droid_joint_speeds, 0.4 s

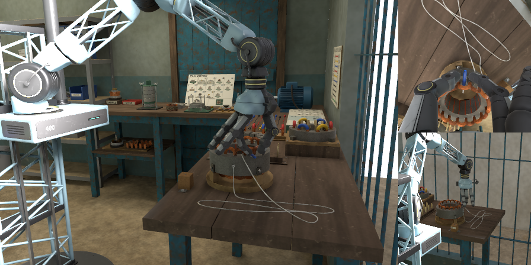R joints -31 49 -36 84 32 57 124, 816 134 142, 0 0 -100, -74 -68 0, 18, tips 0 -22 176, 30 124 158, 0 19 178, -30 124 157. Torso joints 497. Base. Camera 1075 -780 406, -42 88 -22, 90 43 -3

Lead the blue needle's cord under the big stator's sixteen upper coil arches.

[0.00, 0.03, 0.00, 0.01, 0.03, -0.03, 0.05, 0.88, 0.000, 0.000, 0.000, 0.000, 0.001, -0.002, 0.000, 0.000, 0.000, 0.000, 0.000, 0.000, 0.000, 0.000, 0.000, 0.000]
